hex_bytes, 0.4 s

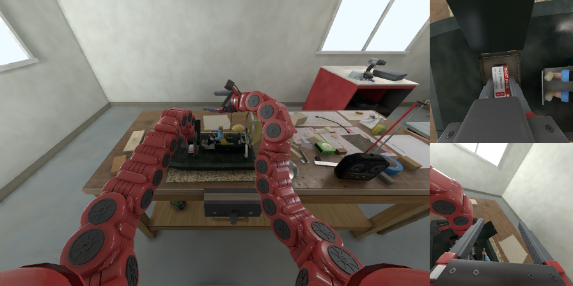R -16 275 593, -69 28 66, 53 -42 74, 79. L -133 577 600, 0 98 21, 100 0 0, 33. Camera 610, 0 66 75, 100 0 0

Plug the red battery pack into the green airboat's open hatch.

8018017FE80080080002C8068017E9800800800FFF
